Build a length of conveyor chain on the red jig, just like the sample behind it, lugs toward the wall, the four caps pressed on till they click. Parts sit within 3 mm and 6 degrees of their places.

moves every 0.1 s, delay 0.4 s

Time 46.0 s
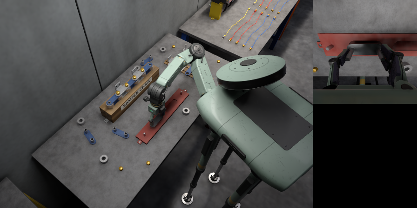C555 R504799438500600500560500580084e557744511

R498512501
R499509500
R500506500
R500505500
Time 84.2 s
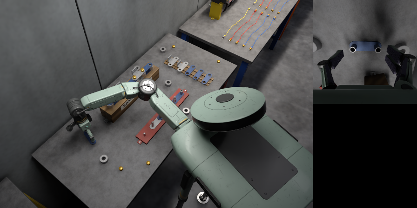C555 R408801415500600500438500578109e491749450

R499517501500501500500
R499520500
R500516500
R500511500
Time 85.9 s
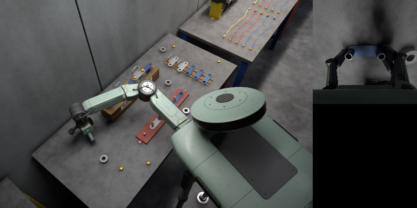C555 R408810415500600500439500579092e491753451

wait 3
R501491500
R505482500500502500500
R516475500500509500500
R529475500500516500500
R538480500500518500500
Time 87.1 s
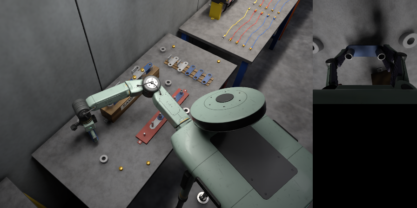C555 R419800415499600501454499589092e499746456

R544492503500520499500e532505518
R543492505500519499500
R544491505500520499500
R544491506499520500500
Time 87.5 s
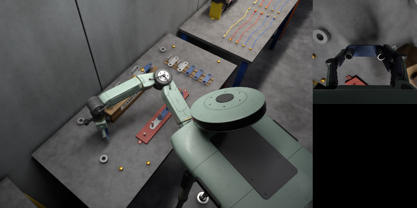C555 R437796416500600501481499598092e514742463

R544492506499519500500
R544492507500519499500e538505510
R542491507500519499500e535511510
R543492508500520499500
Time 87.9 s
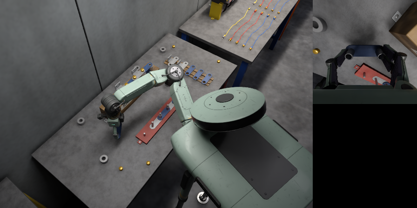C555 R455793418499600501509499600092e530740468

R544493508500520499500
R544496507500520499500
R542499507499519499500
R533505506499513500500
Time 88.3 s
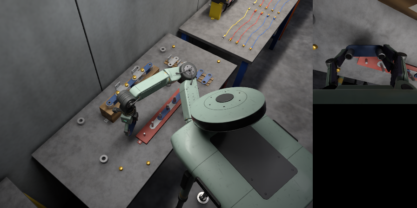C555 R473790421499600501536500593092e547741472

R521509504500507500500
R510507502500503499500
R503502500
hold
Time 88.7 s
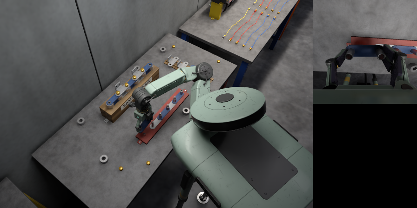C555 R490790424499600500558500582092e566741471

hold
R500502499
R500505499
R500507499
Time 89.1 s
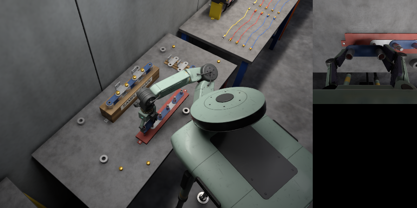C555 R492792424500600500560500580092e569742471

R500509499
R500514500
R500520500
R500523500e499513505
R500522500
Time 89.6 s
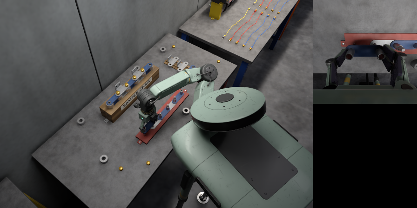C555 R492794424500600500560500580092e568743471

R500516500
R500509500
R500504500
R500501500
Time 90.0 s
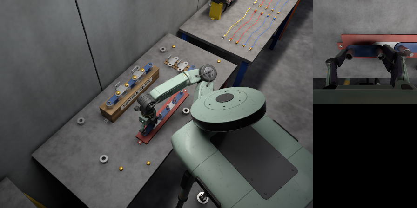C555 R492803424500600500560500580092e568747473

hold
hold
R500501500500500500512
hold
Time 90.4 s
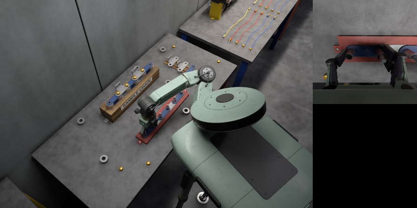C555 R492807424500600500560500580092e568748473

hold
hold
hold
hold
R500495500
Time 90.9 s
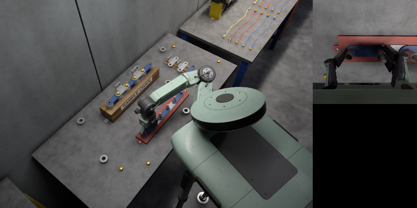C555 R492807424500600500560500580102e568748473

R500487500
R498474500500498500500
R494461499500496500500
R482459497500492500460
R465470495500487500460
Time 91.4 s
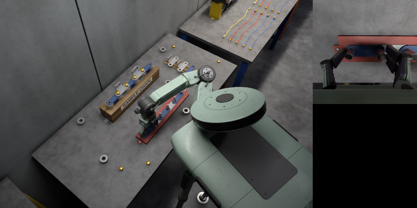C555 R492805424500600500560500580104e568747473

R452484493500482499460
R447495492500481499464
R445500491500480500500e440504498
R444503491500480501500
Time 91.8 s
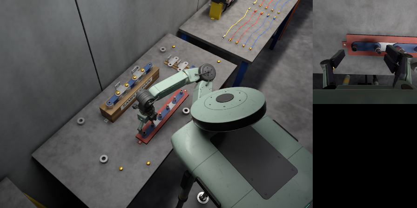C555 R487791423500600500553500585102e560741471

R444505492500481501500
R444506493500481501500
R445505496500481501500
R445505499500481501500
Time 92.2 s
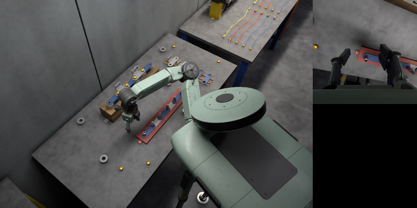C555 R465788420501600500528500596069e535741470

R446505503500481501500
R445506508500480501500
R447506515500481502500
R449506520500481502500
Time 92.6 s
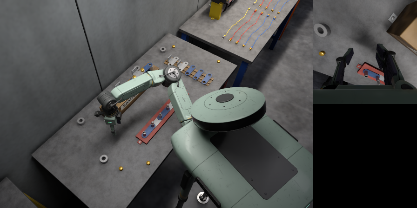C555 R443790417501600500501500600063e514744465

R450505525501481501500
R453506529501481501500
R455508531501481501500
R457511533501481501500
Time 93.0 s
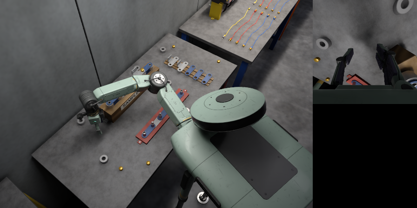C555 R420792422501600499473501596063e499748457

R465514527501485501500
R478517518501491502500
R488514510501496502500
R495508505
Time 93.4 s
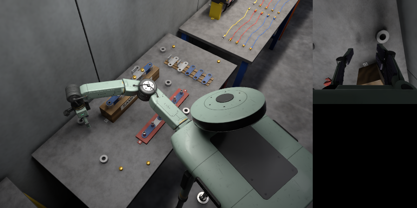C555 R401794433501600500448501586063e486752446

hold
hold
R500500500
R500503500
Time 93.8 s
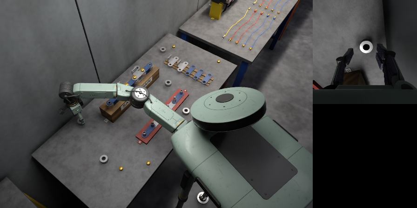C555 R393800440500600500439500579063e481755441

R499508499
R499514500
R499518500500499500500
R499518500
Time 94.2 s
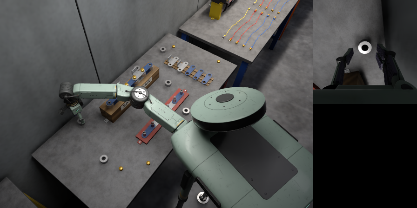C555 R392800440500600500439500579063e481755442

R500515499
R500508500
hold
hold
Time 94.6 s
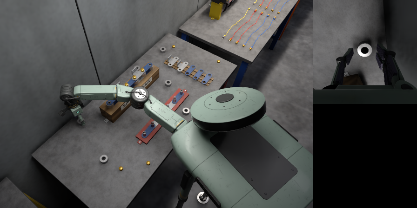C555 R392806440500600500438500579063e481759443

R500500500500500500460
R500501500500500500460
R500501500500500500460
R500500500500500500460
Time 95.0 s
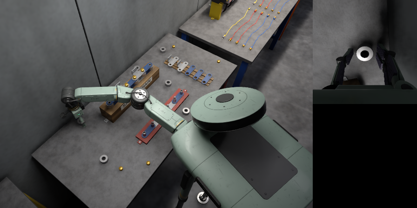C555 R392809440500600500438500579063e482760443

R500500500500500500460
R500500500500500500490
R500500500500500500490
R500500500500500500490
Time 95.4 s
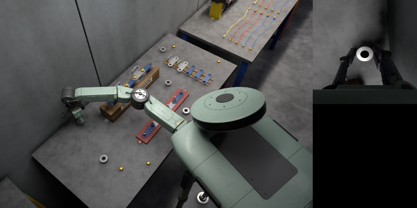C555 R392810440500600500438500579043e482760443

hold
hold
hold
hold
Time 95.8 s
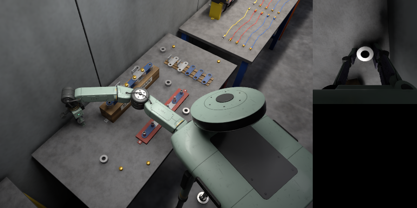C555 R392810440500600500438500579042e482760443

R501490499
R506481497
R521474490500498500500
R537476483500497500500
R547481479499496500500
R551487477499496499500
R553491477499495499500
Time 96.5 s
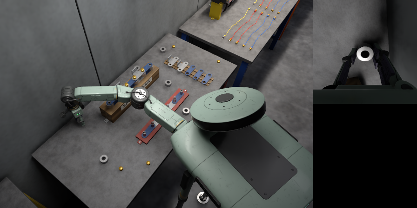C555 R394805439500600501438499578042e485756446

R554493479499495499500e534499524
R555493482499496498500
R556493483499496498500
R556492486499496499500
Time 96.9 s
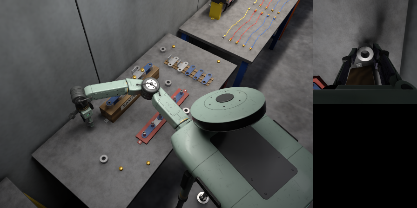C555 R413798430499600501433499575042e500752459

R557492488499495499500
R557492490500495499500
R556493492500496499500
R556493494499496499500e547486508
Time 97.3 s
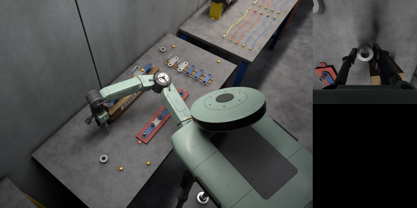C555 R436796423499600501429499570042e515751468

R557494495499496499500e550486506
R559496495499495499500e550494505
R554501495499496499500e543506505
R539507497499497498500
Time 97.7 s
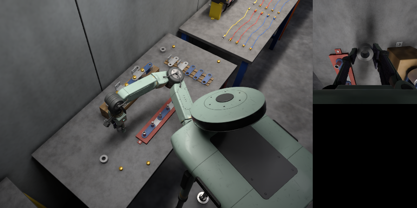C555 R459793419499600501424499565042e533749473

R525510498
R512508499500499499500
hold
hold
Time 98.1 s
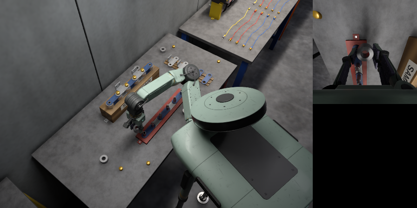C555 R482792417499600500421499561042e551749475

hold
R499501499
R499504498
R500510498
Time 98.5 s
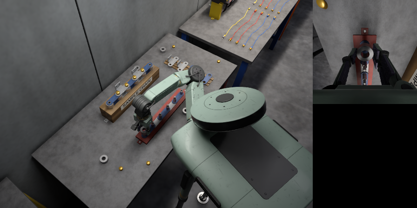C555 R487795417500600500420500560042e553750475

R500514500
R500516500
R500516500
R500512500
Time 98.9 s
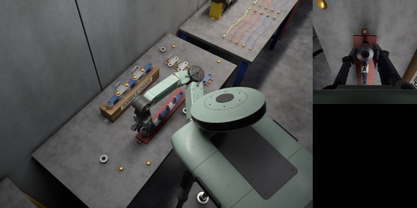C555 R487797416500600500420500560042e553751475

R500507500
hold
hold
hold
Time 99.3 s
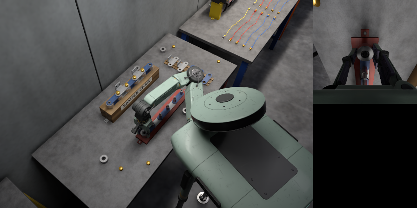C555 R486804416500600500420500560042e553754476

R500500500500500500513
hold
hold
hold
hold
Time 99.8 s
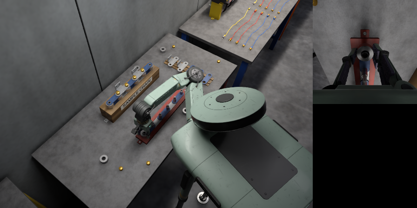C555 R486805416500600500420500560042e553755476

hold
R501496500
R500487500
R495478497
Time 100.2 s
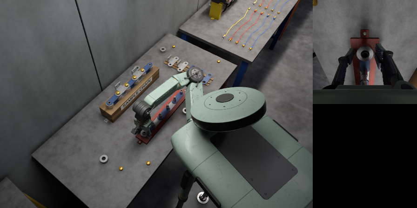C555 R486805416500600500420500560056e553755476

R485472490
R473475482500500500507
R462485475
R457495471
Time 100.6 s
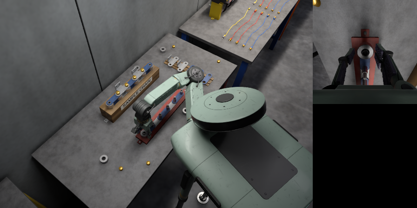C555 R486800416500600500420500560056e552752475

R455500470
R455502470
R455503471
R455503471
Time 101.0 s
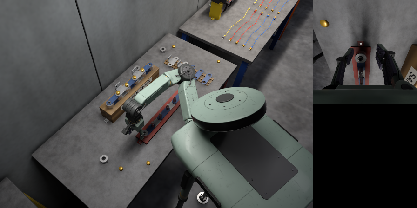C555 R472793406501600500420500560062e534743471

R455504470
R455506470
R457509472
R465513477
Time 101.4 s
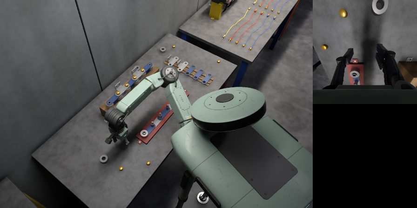C555 R453794394501600500420501560063e512740462

R478515486
R488513493
hold
hold
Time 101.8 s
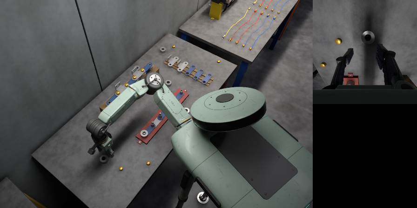C555 R436797383501600500420501560063e495740450

hold
R500506500
R500512500500501500500
R500518500
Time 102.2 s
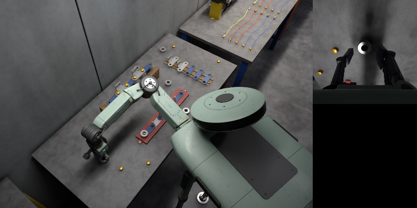C555 R433800381500600500420500560063e493742449

R500520500
R500517499
R500511500
R500505500
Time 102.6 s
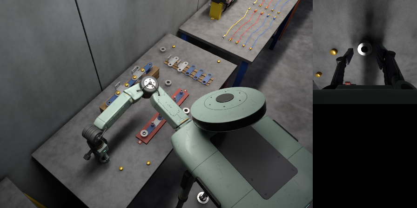C555 R433804381500600500421500561062e492744449

hold
hold
R500500500500500500460
R500501500500500500460
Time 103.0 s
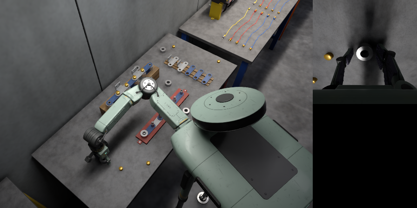C555 R433809381500600500420500561063e492746449

R500501500500500500460
R500500500500500500460
R500500500500500500460
R500500500500500500460
R500500500500500500490
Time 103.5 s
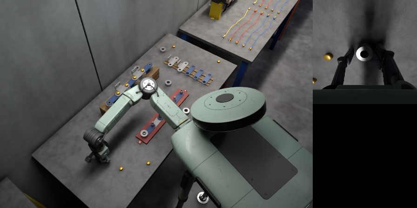C555 R433810381500600500420500561051e492746449

R500500500500500500490
R500500500500500500490
hold
hold
